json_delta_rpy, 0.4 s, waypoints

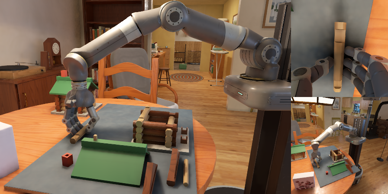R 783 7 37, 0 0 -100, 98 -22 0, 21, tips 0 -25 176, 30 20 178, 0 19 178, -30 20 178. Base. Camera 566 832 404, -6 -96 -27, -100 5 2

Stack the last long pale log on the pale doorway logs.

{"arm": {"position": {"x": -4.9, "y": 0.5, "z": 38.5}, "grip": 0.02, "thumb": {"thumb_x": 0.0, "thumb_y": 16.0, "thumb_z": -5.8}, "index": {"index_x": 0.0, "index_y": -8.1, "index_z": -3.1}, "middle": {"middle_x": 0.0, "middle_y": -4.3, "middle_z": -3.0}, "ring": {"ring_x": 0.0, "ring_y": -8.2, "ring_z": -3.1}}}
